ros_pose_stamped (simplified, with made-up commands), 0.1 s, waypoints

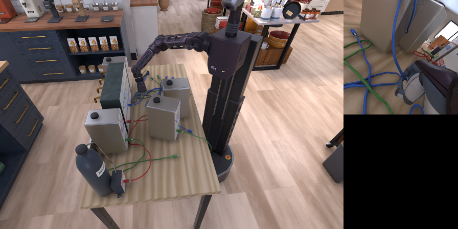R 289 -465 923, -11 8 -99, 57 82 0, 0, tips 14 33 90, 16 41 91, 5 38 53, -9 36 47, -18 35 43. Base. Camera 1017 378 1830, -54 -44 -71, -63 78 0
pose: {position: {x: 0.2889, y: -0.4646, z: 0.9226}, orientation: {x: -0.300, y: -0.951, z: -0.021, w: 0.066}}
gripper: {position: 0.0000}
thumb: {thumb_x: 0.0142, thumb_y: 0.0332, thumb_z: 0.0896}
index: {index_x: 0.0163, index_y: 0.0411, index_z: 0.0913}
middle: {middle_x: 0.0054, middle_y: 0.0379, middle_z: 0.0529}
ring: {ring_x: -0.0085, ring_y: 0.0361, ring_z: 0.0470}
little: {little_x: -0.0183, little_y: 0.0353, little_z: 0.0429}
base: {forward: 0.0000, left: 0.0000, turn_left: 0.000}

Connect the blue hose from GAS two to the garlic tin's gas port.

pose: {position: {x: 0.2752, y: -0.4755, z: 0.9259}, orientation: {x: -0.298, y: -0.952, z: -0.021, w: 0.064}}
thumb: {thumb_x: 0.0155, thumb_y: 0.0365, thumb_z: 0.0874}
index: {index_x: 0.0175, index_y: 0.0355, index_z: 0.0875}
middle: {middle_x: 0.0054, middle_y: 0.0378, middle_z: 0.0527}
ring: {ring_x: -0.0080, ring_y: 0.0347, ring_z: 0.0476}
little: {little_x: -0.0177, little_y: 0.0345, little_z: 0.0427}
base: {forward: 0.0002, left: -0.0006, turn_left: 0.000}
